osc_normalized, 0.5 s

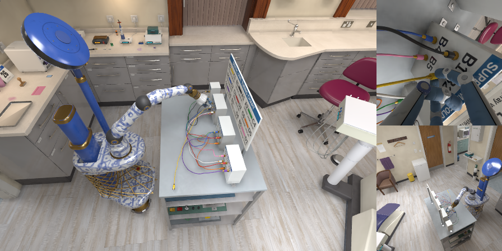R 755 214 1014, 72 -3 -69, 69 -2 73, 19, tips 0 28 102, 9 -6 142, -12 -4 144. Base. Camera 496 -793 1968, 6 65 -75, 100 -7 2

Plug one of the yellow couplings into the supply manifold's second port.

[0.037, 0.000, 0.000, -0.001, 0.011, 0.000, 0.93, 0.000, 0.000, 0.000, 0.000, 0.000, 0.000, 0.000, 0.000, 0.000, 0.000, 0.000, 0.000]
